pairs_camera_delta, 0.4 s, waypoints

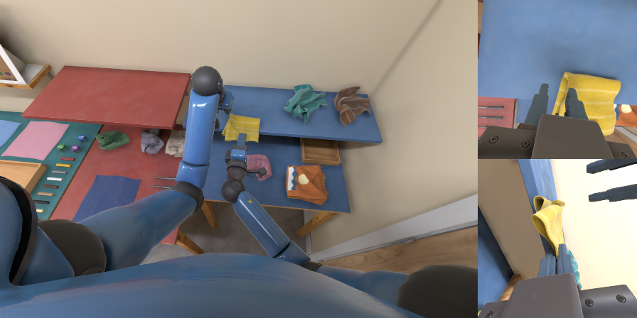R 13 -80 758, 13 -80 59, 1 -59 -81, 6. L -59 -180 734, 10 7 99, 98 16 -11, 28. Base. Camera 1754, 0 -52 -86

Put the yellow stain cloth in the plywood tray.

R: position x=+37 y=+41 z=-35 rotation rx=-3.8 ry=-1.2 rz=-1.1 grip=-2 | L: position x=-31 y=+68 z=-36 rotation rx=+7.3 ry=+3.0 rz=+2.3 grip=+5 | base forward=+0 left=+0 turn_left=+0.0
